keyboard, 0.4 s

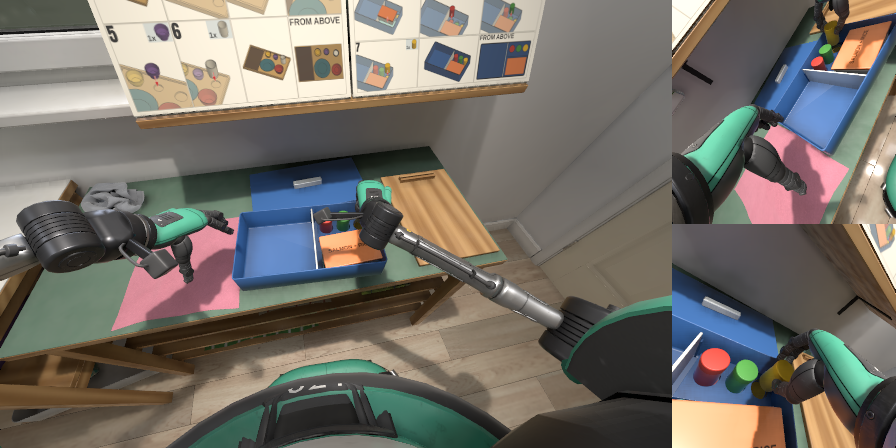R 73 475 398, 1 94 33, 7 -33 94, 29, tips 14 25 124, 24 67 125, 6 71 125, -10 43 56, -22 42 51. L -248 423 238, 0 100 0, -37 0 -93, 96, tips 15 12 123, 21 -106 124, 4 -106 125, -13 -107 122, -28 -104 102. Base. Head -8 49. Camera 567, 1 81 59, 100 -1 0

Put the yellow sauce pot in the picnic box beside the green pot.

R> a3 f15 s2 x15 thumb 0 -2 1 index 0 1 1 middle 0 1 0
